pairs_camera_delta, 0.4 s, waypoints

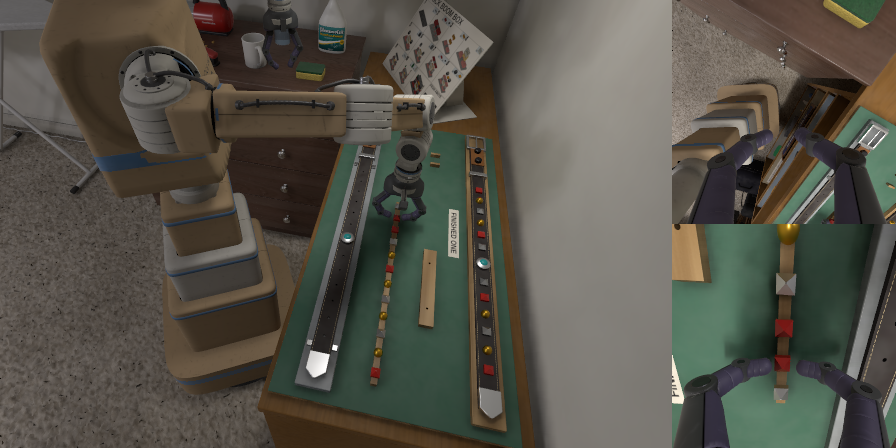R 153 -15 984, -5 65 76, -98 -18 10, 24, tips 0 -21 130, 0 20 131. L -151 -458 1099, -5 65 76, 95 -21 24, 25, tips 0 21 146, 0 -20 147. Base. Camera 757, 4 -65 -76

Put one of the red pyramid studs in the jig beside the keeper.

R: position x=+0 y=+3 z=+5 rotation rx=+0.1 ry=+0.5 rz=+0.2 grip=+1 thumb thumb_x=+0 thumb_y=+0 thumb_z=+0 index index_x=+0 index_y=+0 index_z=+0 | L: position x=+0 y=+0 z=+0 rotation rx=+0.1 ry=+0.0 rz=+0.0 grip=-1 thumb thumb_x=+0 thumb_y=+0 thumb_z=+0 index index_x=+0 index_y=+0 index_z=+0 | base forward=+0 left=+0 turn_left=+0.0
